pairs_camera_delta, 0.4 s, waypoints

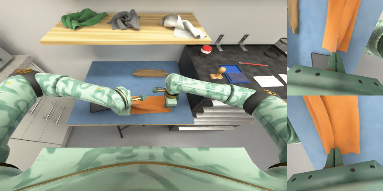R 141 63 596, 0 57 82, 0 -82 57, 3. L -82 49 526, 1 17 99, 0 99 -17, 2. Base. Head 0 58. Camera 1381, 0 -53 -85

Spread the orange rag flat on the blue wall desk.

R: position x=+0 y=-6 z=-10 rotation rx=+2.2 ry=+0.0 rz=+0.0 grip=-3 | L: position x=+0 y=+0 z=+0 grip=-2 | base forward=+0 left=+0 turn_left=+0.0
